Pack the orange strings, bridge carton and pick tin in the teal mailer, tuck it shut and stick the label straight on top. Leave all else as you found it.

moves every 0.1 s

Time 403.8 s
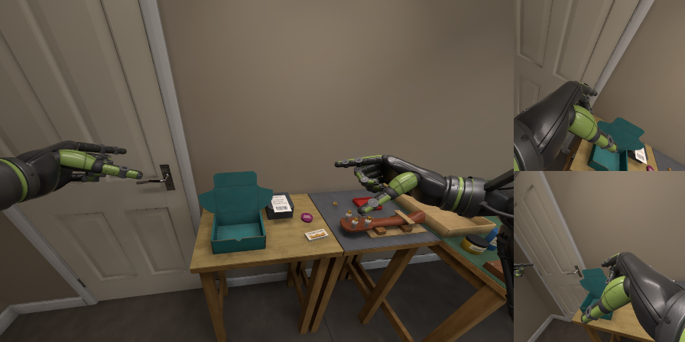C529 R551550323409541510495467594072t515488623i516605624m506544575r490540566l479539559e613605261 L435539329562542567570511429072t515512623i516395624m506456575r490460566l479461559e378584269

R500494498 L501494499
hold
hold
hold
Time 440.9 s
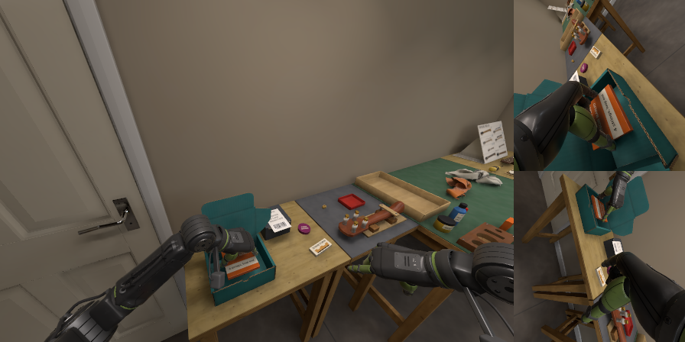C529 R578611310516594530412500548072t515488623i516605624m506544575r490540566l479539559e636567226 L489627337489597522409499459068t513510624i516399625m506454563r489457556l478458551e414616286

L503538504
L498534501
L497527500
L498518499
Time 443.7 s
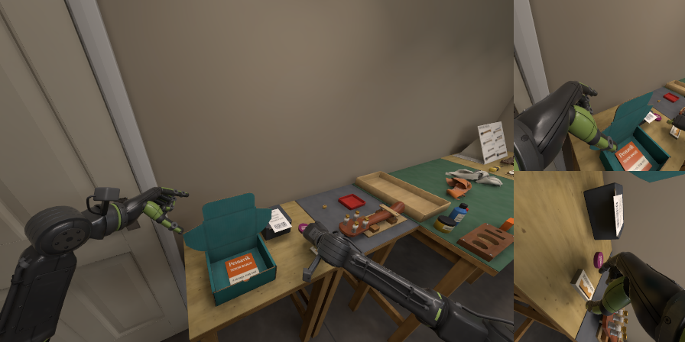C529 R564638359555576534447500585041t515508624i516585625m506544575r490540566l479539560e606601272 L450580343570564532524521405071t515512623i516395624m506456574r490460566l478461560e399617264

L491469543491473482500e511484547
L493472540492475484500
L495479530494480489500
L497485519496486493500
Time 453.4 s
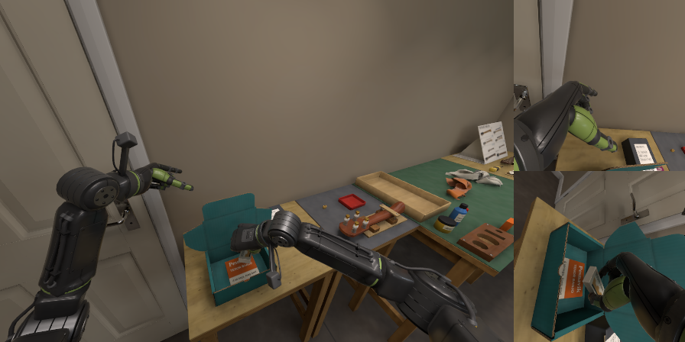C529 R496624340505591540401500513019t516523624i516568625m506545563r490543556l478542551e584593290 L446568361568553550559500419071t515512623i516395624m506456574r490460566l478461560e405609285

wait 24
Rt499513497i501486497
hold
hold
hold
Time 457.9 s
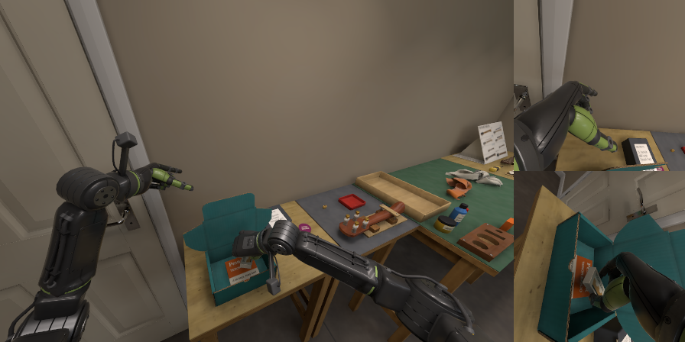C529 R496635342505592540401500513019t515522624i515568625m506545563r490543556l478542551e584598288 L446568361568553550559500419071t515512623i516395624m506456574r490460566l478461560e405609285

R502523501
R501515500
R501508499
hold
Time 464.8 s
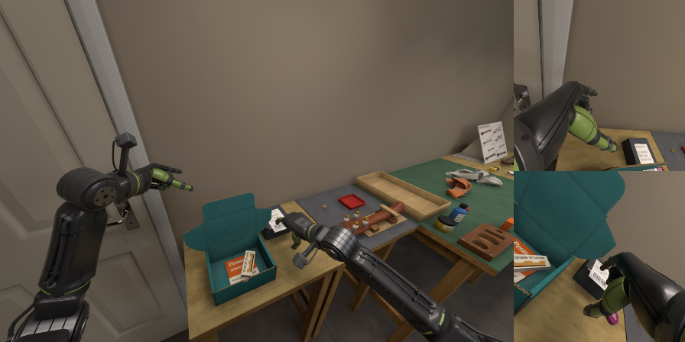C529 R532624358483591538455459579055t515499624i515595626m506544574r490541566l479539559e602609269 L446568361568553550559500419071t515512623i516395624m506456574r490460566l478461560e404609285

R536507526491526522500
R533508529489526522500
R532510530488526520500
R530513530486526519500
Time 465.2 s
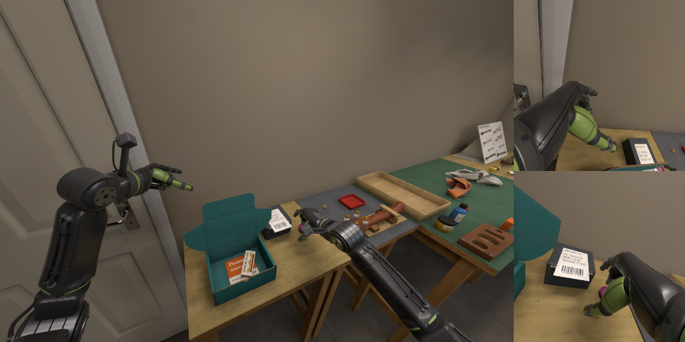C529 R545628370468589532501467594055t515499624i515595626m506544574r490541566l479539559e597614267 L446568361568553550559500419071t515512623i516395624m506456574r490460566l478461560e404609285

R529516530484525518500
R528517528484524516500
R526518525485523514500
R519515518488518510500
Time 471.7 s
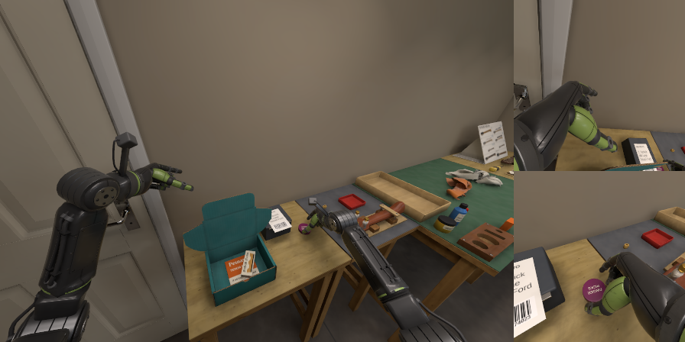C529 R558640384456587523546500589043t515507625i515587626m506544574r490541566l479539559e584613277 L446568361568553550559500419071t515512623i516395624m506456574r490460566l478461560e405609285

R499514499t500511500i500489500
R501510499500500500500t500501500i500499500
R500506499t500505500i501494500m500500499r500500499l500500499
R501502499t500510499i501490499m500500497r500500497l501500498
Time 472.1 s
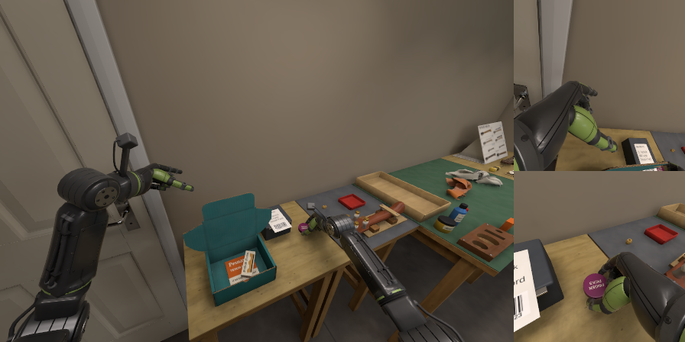C529 R558645384456587523546500589034t516513625i515580626m506544574r490541566l479539559e584613276 L446568361568553550559500419071t515512623i516395624m506456574r490460566l478461560e405609285

R500501499t500515498i501485498l501501497
Rm500500497r500500497
Rt500517498i501486498m500500497r500500497l501500497
Rm500500497r500500497l500500498
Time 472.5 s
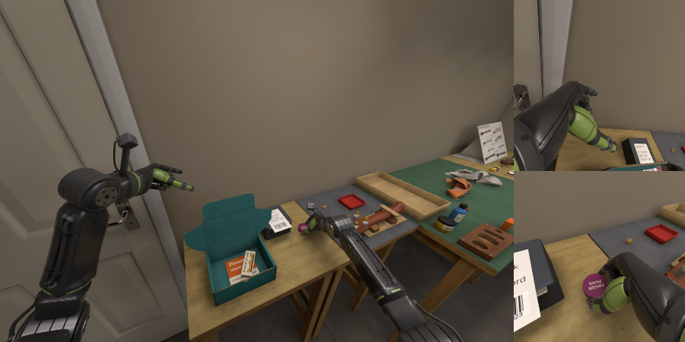C529 R558646384456587523546500589031t516515624i515577625m506544570r490541562l479540556e584613277 L446568361568553550559500419071t515512623i516395624m506456574r490460566l478461560e405609285

Rm500500497r500500497l500500498
Rm500500497r500500497l500500498
hold
Rm500500497r500501497l500501498
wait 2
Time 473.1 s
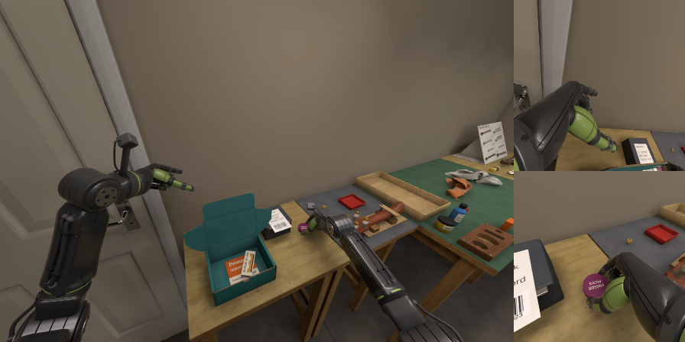C529 R558645384456587523546500589031t516515625i515577625m506544565r490541558l479540552e584613277 L446568361568553550559500419071t515512623i516395624m506456574r490460566l478461560e405609285

Rm500501498r499501499l500501499
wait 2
R501497499r500501499
R500492497
R497485491500501499500
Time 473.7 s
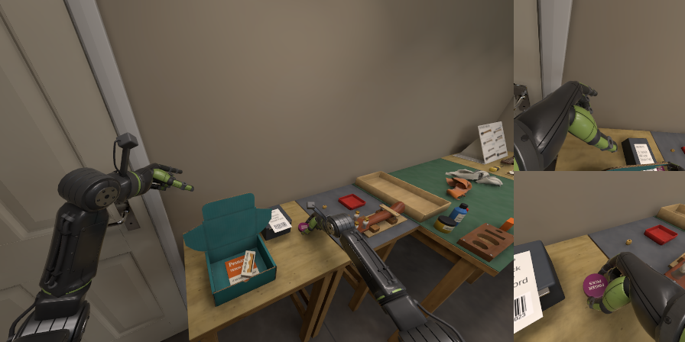C529 R558644384456587523546500589031t515515625i515578626m506545563r490543556l478541551e584613276 L446568361568553550559500419071t515512623i516395624m506456574r490460566l478461560e405609285

R492480482499501498500
R485478470498502497500
R478479461497502496500
R471480458497502496500
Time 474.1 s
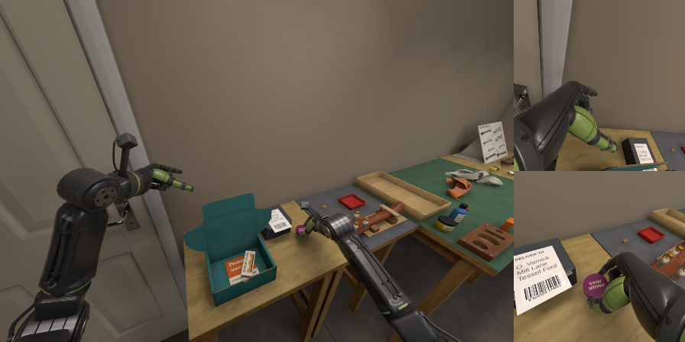C529 R550635370461590522549500587031t515515625i515578626m506545563r490543556l478541551e586616272 L446568361568553550559500419071t515512623i516395624m506456574r490460566l478461560e405609285

R466480459498501497500
R460480463498500497500
R457480468499499497500e484502507
R452482473499497498500e485495513
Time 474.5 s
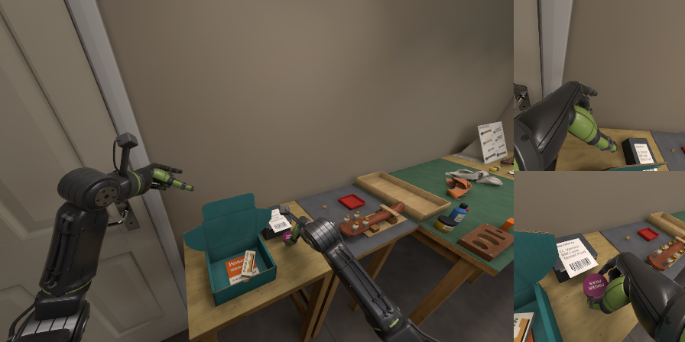C529 R533627356465592520549499587031t515515625i515578626m506545563r490543556l478541551e581619271 L446568361568553550559500419071t515512623i516395624m506456574r490460566l478461560e405609285

R449484477499497499500e483491517
R448486480500496499500e475493517
R447490481500496499500e468496514
R447494482499496498500
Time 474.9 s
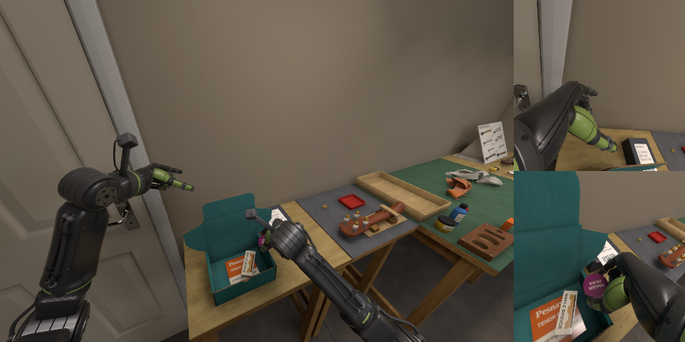C529 R510623348466592518545499589031t515515625i515578626m506545563r490543556l478541551e571617277 L447568361568553550559500419071t515512623i516395624m506456574r490460566l478461560e405609285

R447496482499496498500
R449499482498495499500e472488514
R453501482498496499500e482479520
R466501486499497498500e488479518
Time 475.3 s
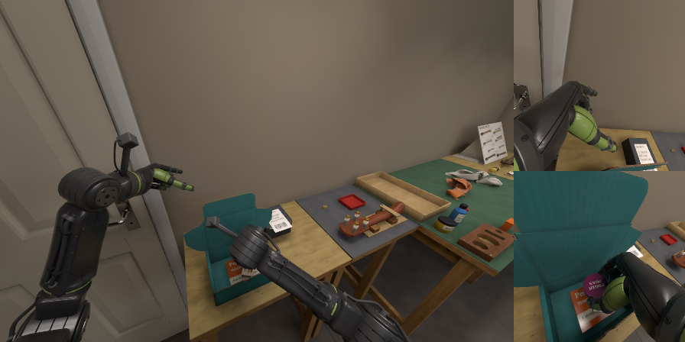C529 R489623341468594514539500592031t515515625i515578626m506545563r490543556l478541551e559612284 L447568361568553550559500419071t515512623i516395624m506456574r490460566l478461560e405609285

R478501490499498499500e491485512
R490500495e496491507
hold
R501498499
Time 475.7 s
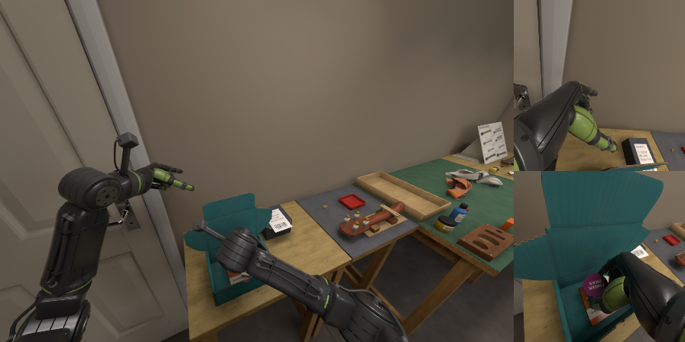C529 R485624339469594513539500592031t515515625i515578626m506545563r490543556l478541551e557608287 L447568361568553550559500419071t515512623i516395624m506456574r490460566l478461560e405609285

hold
hold
hold
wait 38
R500507499e503498501
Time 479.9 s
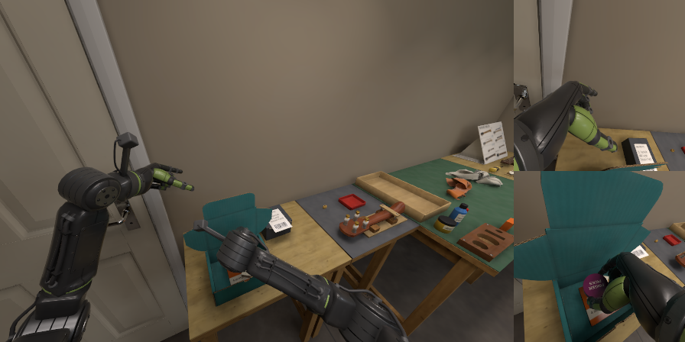C529 R485624339468594513538500592031t515515625i515578626m506545563r490543556l478541551e557608287 L447568361568553550559500419071t515512623i516395624m506456574r490460566l478461560e405609285

R500517500e508496503
R500527501e510495504
R499533501e507499500
R500530501e503505496
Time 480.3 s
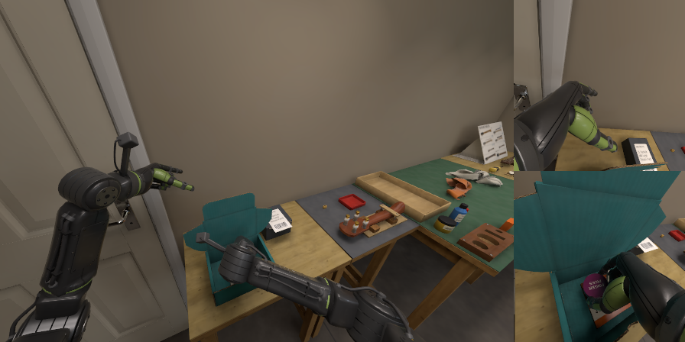C529 R484637340469594513539500592031t515515625i515578626m506545563r490543556l478541551e561607288 L447568361568553550559500419071t515512623i516395624m506456574r490460566l478461560e405609285

R500523499e501507495
R500515499
R501508499
R501503499
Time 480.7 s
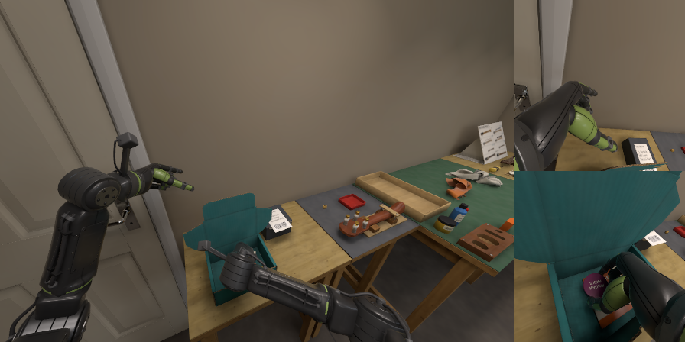C529 R484642340468594513539500592031t515515625i515578626m506545563r490543556l478541551e561609286 L447568361568553550559500419071t515512623i516395624m506456574r490460566l478461560e405609285

hold
hold
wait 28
Rt499510499i501490499
R501497499t500502500i500498500
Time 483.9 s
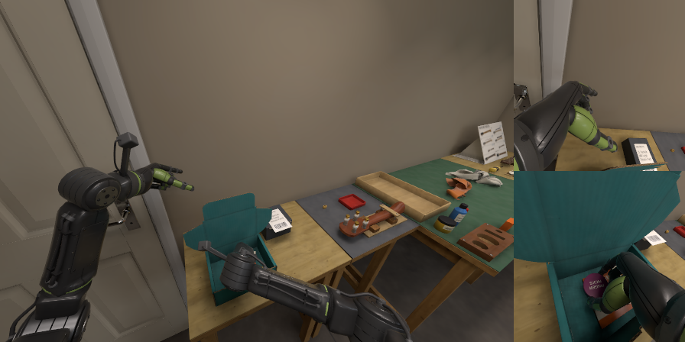C529 R484643340468594513539500592031t515515625i515578626m506545563r490543556l478541551e561609286 L447568361568553550559500419071t515512623i516395624m506456574r490460566l478461560e405609285

R501490499t500498500i500502500
R501481499t500497500i500504500
R502469498t500494500i500506500m500500501r500500501l500500501
R503461497t500491500i500509500m500499505r500500503l500500503e501479514
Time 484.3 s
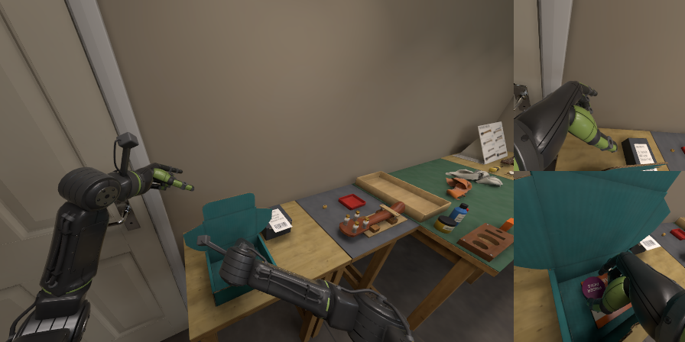C529 R485635340468594513539500592036t515512625i515582626m506545563r490543556l478541551e561607287 L447568361568553550559500419071t515512623i516395624m506456574r490460566l478461560e405609285

R503464498m500499506r500499504l500499503e503473517
R502475499t500496500i500504500m500500506r500498507l501498505e502480512
R502487499m500500506l500499503
Rm500500505r500501503l500500503
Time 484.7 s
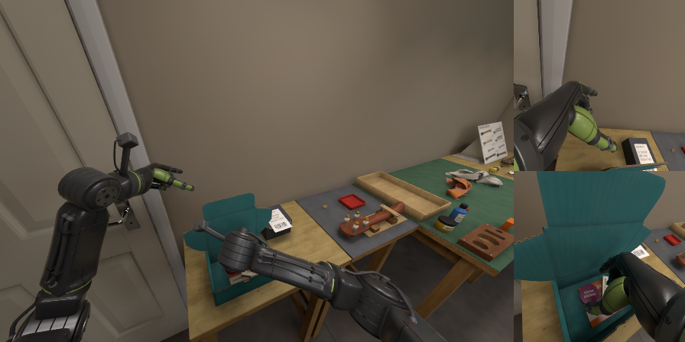C529 R485624340468594513539500592047t515505625i514589626m506544570r490541563l478540556e562599292 L447568361568553550559500419071t515512623i516395624m506456574r490460566l478461560e405609285

Rr500500502l500500502
Ri501499500m500500502
Rl501500501
Rr500499501l501500501
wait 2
R509497501501499503500t500503500i500497500l500499501 L504506501500504500500t500492501i499504501
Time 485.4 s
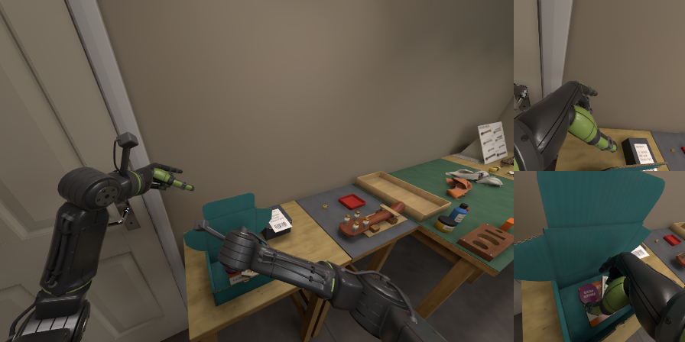C529 R485624340468594513539500592046t515505625i515588626m506544574r490540566l479540559e562599292 L447568361568553550559500419071t515512623i516395624m506456574r490460566l478461560e405609285

R519494504502499506500t500510500i500489500 L507516505500508501500t500483502i499511502
R534492507504499511500 L512528510499514502500t500483501i500512501
R546490511505498516500t500509500i500489500 L516539514499520502500t500486500i500508499
R553489513505498517500t500509500i500493500e562508473 L519546516499524502500t500488500
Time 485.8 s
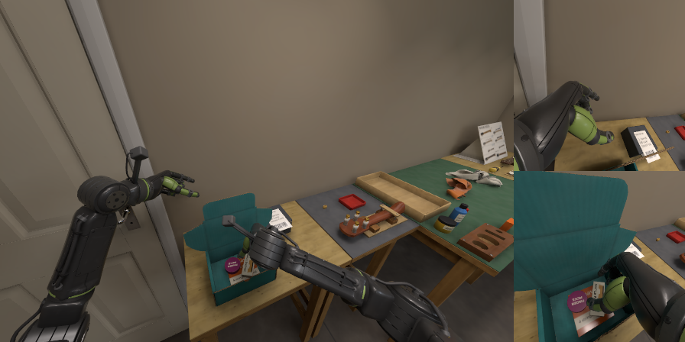C529 R498621344454587517537501593031t515514625i515577626m506544574r490540566l479539560e579603287 L451580365576555534541500409046t515494624i515409626m506456574r490460566l478461560e406613281

R555488513505498516500t500508500i500494500e560503470 L519549516500525502500t500487500i500508499
R556488513505497515500t500498499e555499468 L517548515500525501500t500487500i500513500
R556489513504497513500t500503499i500491499m500500499r500500499l500501499e550495467 L515546514500523500500i500513500
R555488512504497511500t500504500i499497500m500499500r500501500l500501500e544490468 L512534511500517500500t500499500i500512500
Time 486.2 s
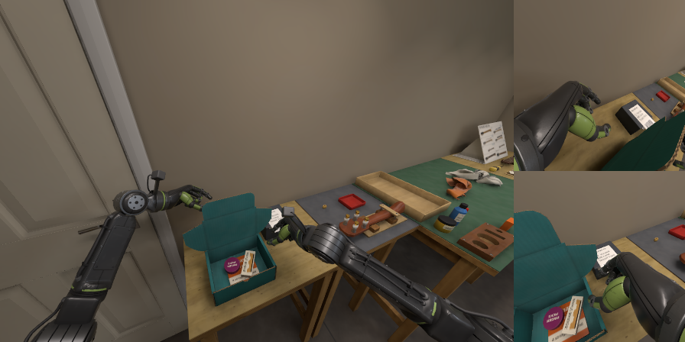C529 R520616350436574520533502594023t515518624i516570626m506544574r490540566l479539559e602602274 L459601371582557504506500400026t515480624i515421625m506456574r490460566l478461560e409616281

R555489512503497510500t500506500i500496499e539486470 L508522506500511500500t500499500i500505500
R556490512503496509500t500503500i500502500m500500501r500500501 L505509502501506501500t500499500i500504500
R555490511503496508500 L502502499t500497500i500503500r500500499l501500499
R553490511503497506500l501499500 Lt500499500i500502500r500500499l501500500
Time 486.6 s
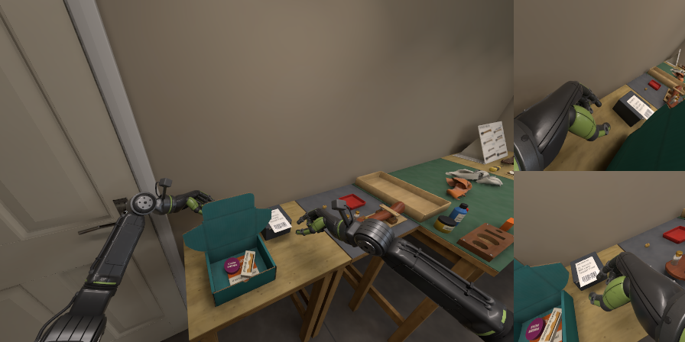C529 R540612354427565520528502596016t515524624i516568625m506543574r490540566l478540560e617596261 L461607372582557496495500400022t515479624i515427625m506456574r490460566l478461560e411616283

R548490510503497505500 Lt500496499i500504499
R537492508503498505500 Lt500501500i499500500r500500501
R524494505 Lt500501500i500499500
R511497501500499501500
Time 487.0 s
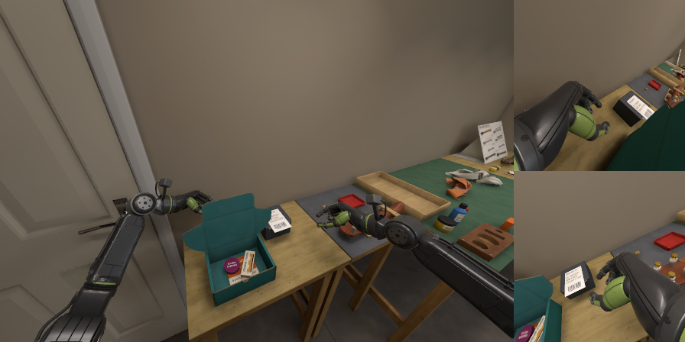C529 R559608358421558520525500597017t515524624i516569625m506544574r490540566l479539560e622591257 L461607372582557496495500400019t515477624i515429625m506456574r490460566l479461560e411616283

hold
hold
R499499499
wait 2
R499499499 L499499499
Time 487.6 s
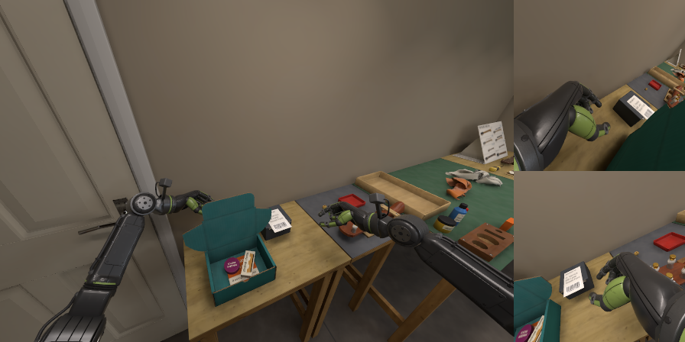C529 R560608359421558519524500597017t515524624i516569625m506544574r490540566l479539560e623591256 L461607372582557496495500400021t515478624i515428625m506456574r490460566l479461560e411616283

R498500499
hold
hold
hold
B500498503
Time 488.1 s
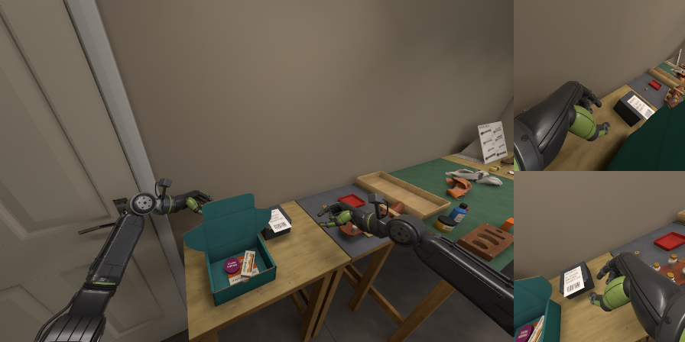C529 R560608359421558519524500597017t515524624i516569625m506544574r490540566l479539560e622591257 L460607372582557496495500400021t515478624i515428625m506456574r490460566l479461560e411616283

B500493513
B500485527
L502498499500500500500 B500477542
B500470554
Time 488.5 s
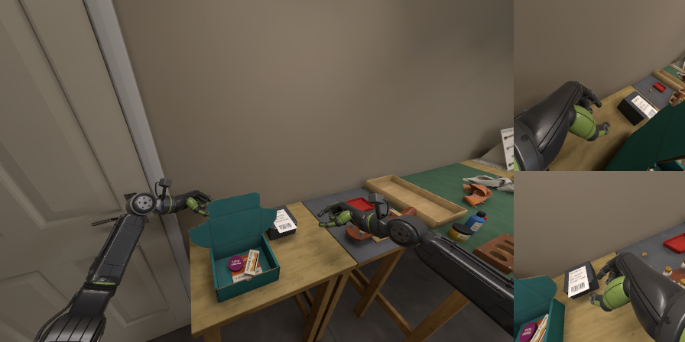C529 R560608359421558519524500597017t515524624i516569625m506544574r490540566l479539560e624591256 L461608372582557496495500400021t515478624i515428625m506456574r490460566l479461560e412616283

B501464563
B501461569
B501459573
B501459574
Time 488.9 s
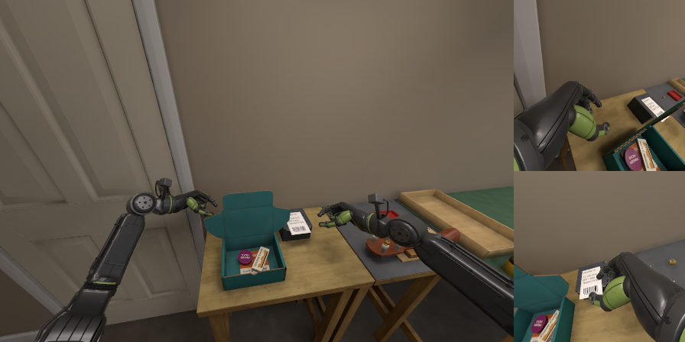C529 R560608359421558519524500597017t515524624i516569625m506544574r490540566l479539560e622591257 L461607373582557496495500400021t515478624i515428625m506456574r490460566l479461560e411616283

B502460573
B502463567
B501467559
B500473548
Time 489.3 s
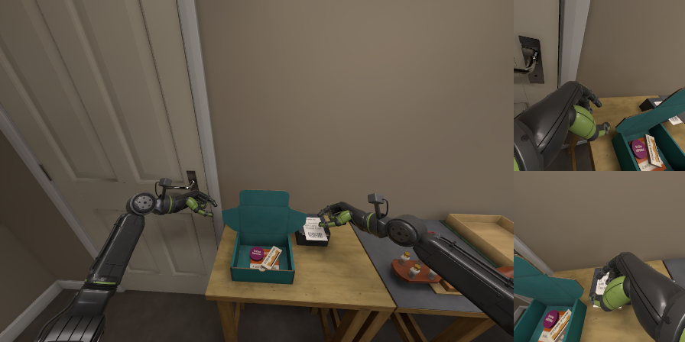C529 R560608359421558519524500597017t515524624i516569625m506544574r490540566l479539560e622591257 L460607373582557496495500400021t515478624i515428625m506456574r490460566l479461560e410616283

B500480535
B500488521
hold
hold
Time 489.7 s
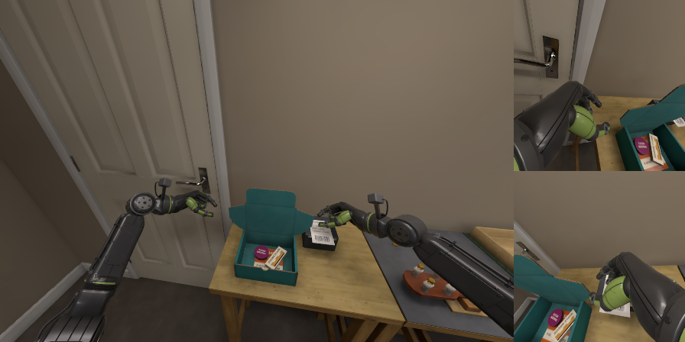C529 R559608359421558519524500597017t515524624i516569625m506544574r490540566l479539560e621591257 L460607373582557496495500400021t515478624i515428625m506456574r490460566l479461560e410616283

R498498499
hold
hold
R496498497500502500500t500502500i500498500 L507498498t500498500i500501500
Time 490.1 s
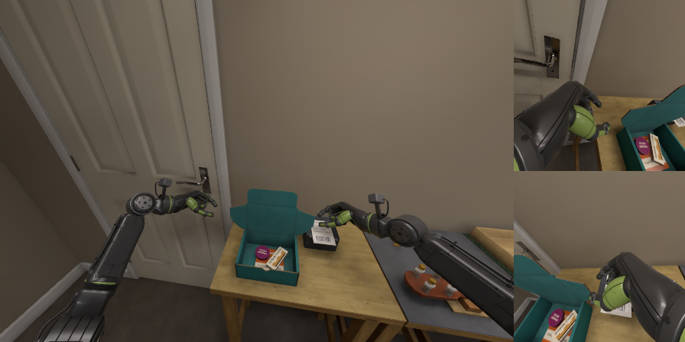C529 R560608359421558519524500597017t515524624i516569625m506544574r490540566l479539560e623591257 L461607373582557496495500400021t515478624i515428625m506456574r490460566l479461560e411616283

R489497496501504501500t500505500i500496500 L514498497t500495500i500504500
R483497496501506501500i500495500 L521498496
R482498498501507500500t500504500i500495500 L525498495500499500500t500496500i500504500
R484498499500507500500t500504500i500495500 L526497494500498500500t500496500i500504500
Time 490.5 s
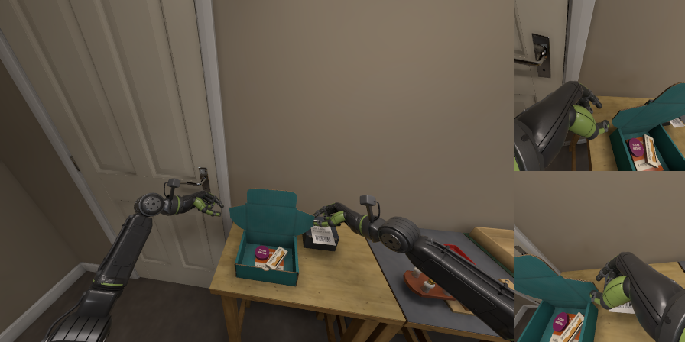C529 R555607358422557525530500595011t515528624i516565625m506544574r490540566l479539560e621593257 L467607372582557496495500400015t515474624i515431625m506456574r490460566l479461560e414617283

R489498500500505501500t500504500i500495500 L525498494500497500500i500504500
R495498500500503500500i500495500 L522498495501495500500t500496500i500504500
Rt499504500i500495500 L518499495501494500500t500497500i500504500
Rt500504500i501495500 L512498496500494500500t500496500i500504500
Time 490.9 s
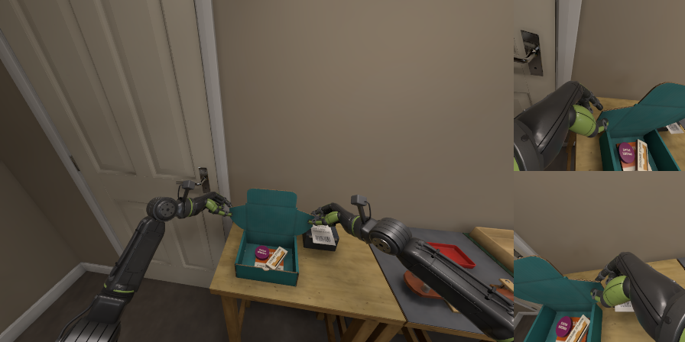C529 R551607359424557530536500593004t515532624i516559626m506544574r490540566l479539560e619596258 L477607370582558501501500400009t515470624i516436625m506456574r490460566l479461560e418620282

Rt500504500i501495500 L508498497500496499500t500496500i500504500
Rt500504500i501494500 L504499498t500496500i500505500
Rt500504500 L501500499500499500500t499496500i500505500
Rt500504500 L500499499t499496500i500505500
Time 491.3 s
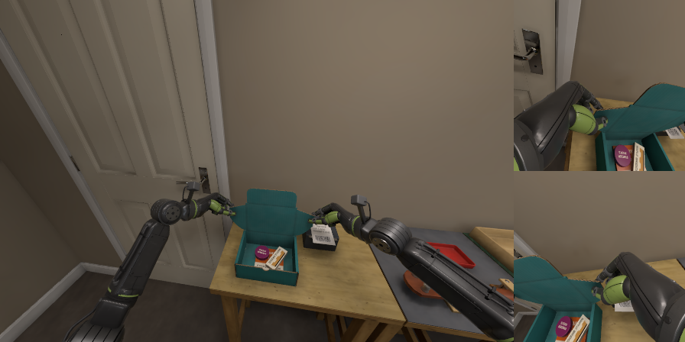C529 R551607359424557530536500593000t515537624i517553626m506544574r490540566l479539560e619596258 L480607370582557506506500400001t515465624i516442625m506456574r490460566l479461560e419622282

Rt500503499i500495498 Lt500496500i501505500
Rt501510496i502488495m500500498r500500498l500501498 Lt500496500i500505500
Rt502517493i504481492m500500497r500500497l500500497 Lt500496500i500505500
R499499498t502520492i504480491m500500497r500500497 Lt500497499r500500499
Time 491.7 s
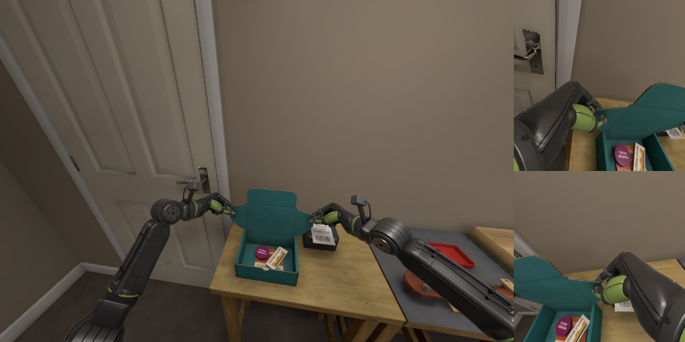C529 R551607359424558530536500593000t515538624i517551625m506544573r490540565l479539559e619596258 L480607370582557506507500400000t515462625i516446626m506456574r490460566l479461560e419622282

R499499497500503500500m500500497r500500497l501500497 L500499497500497500500t501490496i502511495m500500498r500500498l500499498
R499499495500507500500m500500497r500500497 L500499495500493500500t502483493i503517492m500500497r500500497l500500497
R497499492500513501500m500500497r500500497l501501498 L500499492500488500500t503479491i504517491m500500497r500500497
R496499490501518501500m500500497r500500497l500500498e490518498 L501499490501483500500t503476491i504518492m500500497r500500497l501500497
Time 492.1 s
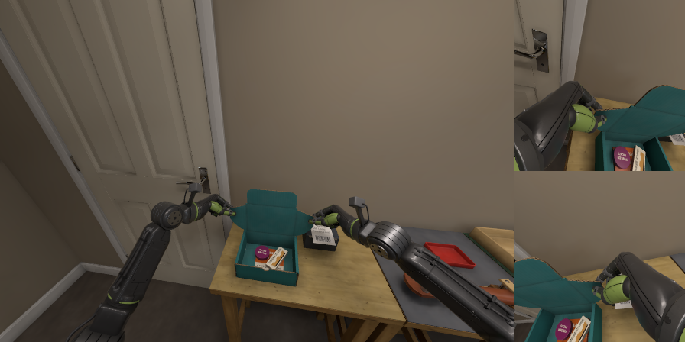C529 R551607358426558535543500590000t515539624i517551625m506544570r490540561l479539555e618599257 L480607369581557511514500401000t515461624i517449625m506456572r490460564l479461558e420624279

R495499489501521501500 L502499488501480499500t503478492i504519492m500500497r500500497
R493499488502522502500m500500497r500501497l500500498 L503499486501479498500i504521491m500500497r500500497l501499498
R491499487502522503500 L504499485501478497500t504481493m500500497r500500497l500500498
R489499487502522503500t504518493m500500497l500501498 L506499484502478497500
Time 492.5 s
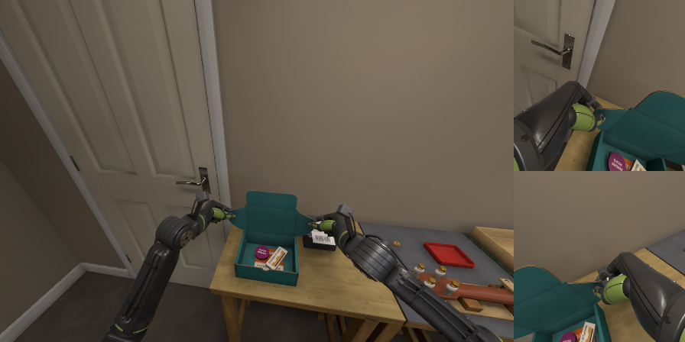C529 R549607353441555560571500570000t514539624i517551625m506544566r490541558l479540553e610609258 L480607364574555539546500411000t513458624i516447626m506456568r490460560l479460554e429631272

R485499487503522502500r499501499 L510499483502479497500m500500497r500499497l500500498e527512483
R482500486503520502500 L513500482502480497500e517507488
R478502486503517501500t505517493m500501498r500501499l500501499 L515502481503483498500t505482493m500500497l500499498e513506490
R476503485503514500500 L517504479503487499500e512506491
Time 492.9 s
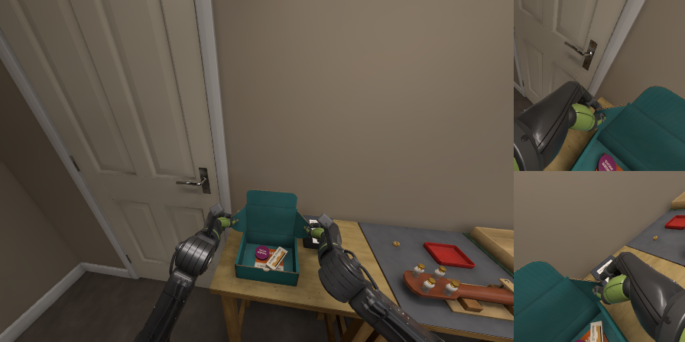C529 R546608349459551575587499549000t514540623i517552626m506544564r490541557l479540551e595619262 L483607359562552559569501427000t514458624i516446626m506456565r490459558l479460553e438636265

R475505485503510500500 L519505479503491499500m500499498r499499499l500499499e506504492
R476507486503506499500t502517493r499501499l500501500 L519507480503495500500e500502492
R479511486504503498500 L516512480504498500500e492502489
R483515486505501498500 L513516481505500500500t501480491r500499499l500499499e489503482
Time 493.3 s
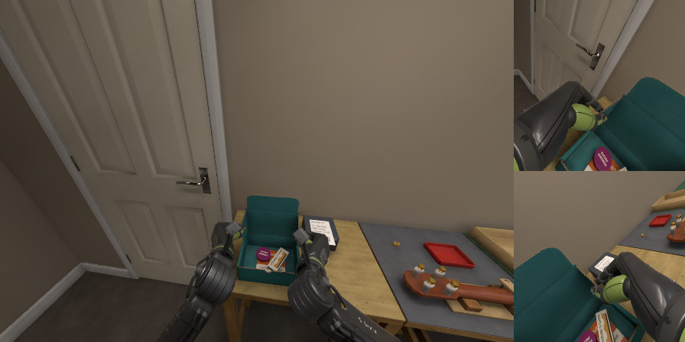C529 R537610343472547584594495534000t517537624i517552626m506545562r490542556l478542551e585624263 L489610351553547571578505438000t517459625i516446626m506455563r490458557l478459551e438637261

R487520485506499498500 L509521482506501500500
R490523486506498498500e505507483 L507525484506502500500e491505466
R494526487505497498500e508506483 L503527487505502500500e490503467
R496525490504497498500e508505483 L501527491504503500500
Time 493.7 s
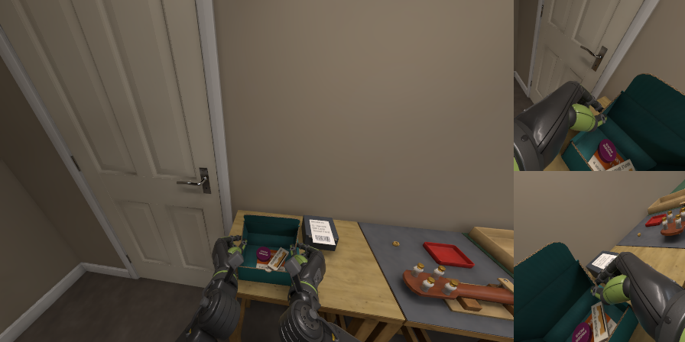C529 R535618338474538589594489532000t517537624i516553626m506545562r489542556l478542551e586628257 L489617345552538576579512440000t515460624i516444627m506455563r490458556l478458551e434639249

R498521494503498499500e507503487 L501523494502503500500t502481492i504525489r500499500
R498514497502498499500t500520492r500501500 L502517497501502500500
L502511499
R497504501
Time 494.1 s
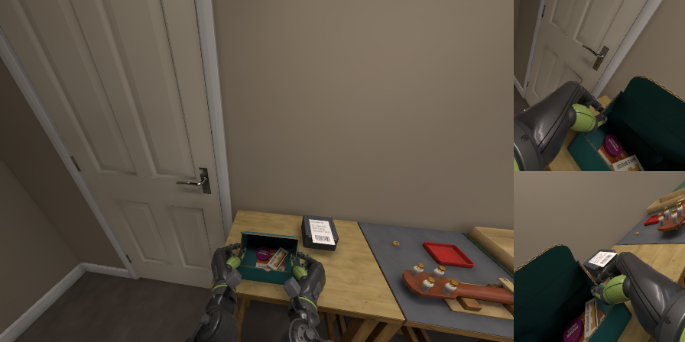C529 R535623335475535590594486532000t516537624i516552626m506545562r490543556l478542551e588629252 L489623343552534578579514441000t516460624i517445627m506455563r490457556l478458551e431639243

hold
hold
Rt500518493i504481492 L501505500t500490497i501513496
Rt499517494i503482493 Lt500499500i500501500
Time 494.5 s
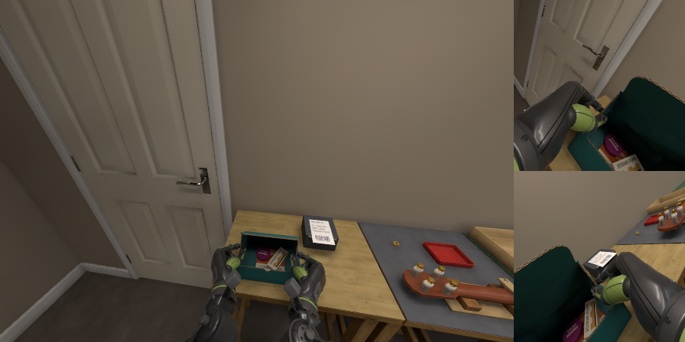C529 R535624335475535590594486532000t516537624i516552626m506545562r490543556l478542551e588629252 L488623342552534578579514440000t516461624i516444627m506455563r490457556l478458550e431639243

Rt499516494i503483493 L500504501t500502500i500498500
Lt500504500i500496500
Rt499515494i501484493 L501503500t499510500i499490499m500501503r500501502l500501501
L500502499t499524499i499475498m500501507r500500504l501502505
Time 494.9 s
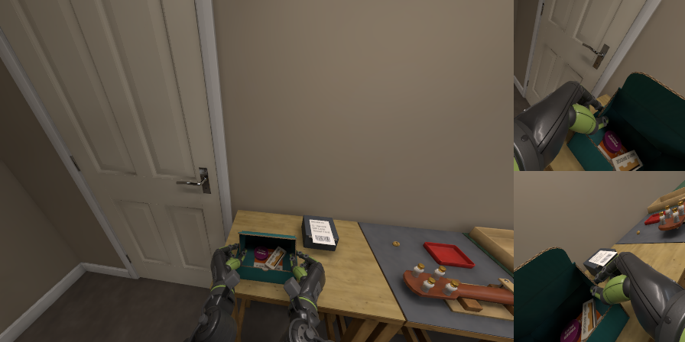C529 R535624335474535590594486533000t518537624i520552626m506545562r490543556l478542551e588629252 L488624342553535577578514440007t516468625i516437628m506456564r490457557l478459551e430638242

Ri499485494 Lt499534499i500463493m500503505r500502506l500501504
L499500499t499537499i500455493m500500506r500501503l501502504
Lt500523500i500474498m500500505r500503504l500501504
L499499498t500513499i500492501m500499505r500502503l501501504
